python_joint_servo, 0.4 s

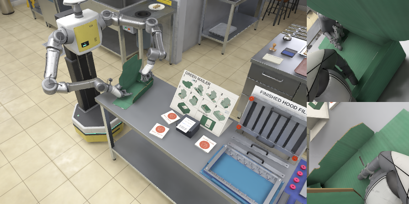R joints 39 50 -65 114 45 -28 131, 589 -23 45, -9 97 -22, 76 -8 -64, 58, tips 10 0 134, 18 101 137, 7 47 80, -11 43 71. L joints 69 53 -79 78 -72 56 109, 637 161 48, 17 18 -97, 13 97 21, 22, tips 15 -22 122, 18 -74 122, 7 -47 75, -11 -44 67. Torso joints 746. Base. Camera 1723 -945 1245, -50 54 -68, 73 68 -1
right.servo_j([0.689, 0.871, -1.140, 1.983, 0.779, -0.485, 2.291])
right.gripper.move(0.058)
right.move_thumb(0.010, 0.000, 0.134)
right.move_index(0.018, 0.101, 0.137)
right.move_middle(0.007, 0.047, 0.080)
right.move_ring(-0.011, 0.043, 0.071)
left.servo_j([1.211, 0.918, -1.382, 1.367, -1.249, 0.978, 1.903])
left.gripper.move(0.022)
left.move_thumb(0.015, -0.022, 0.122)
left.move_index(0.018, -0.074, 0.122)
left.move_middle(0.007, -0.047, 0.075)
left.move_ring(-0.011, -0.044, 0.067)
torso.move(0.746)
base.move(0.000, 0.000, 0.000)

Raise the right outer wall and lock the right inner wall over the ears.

right.servo_j([0.694, 0.866, -1.166, 1.955, 0.835, -0.465, 2.280])
right.gripper.move(0.065)
right.move_thumb(0.011, 0.003, 0.134)
right.move_index(0.008, 0.125, 0.126)
right.move_ring(-0.011, 0.046, 0.075)
left.servo_j([1.257, 0.898, -1.440, 1.369, -1.326, 0.997, 1.998])
left.gripper.move(0.004)
left.move_thumb(0.015, -0.036, 0.120)
left.move_index(0.019, -0.064, 0.120)
left.move_middle(0.007, -0.047, 0.074)
left.move_ring(-0.011, -0.045, 0.065)
torso.move(0.744)
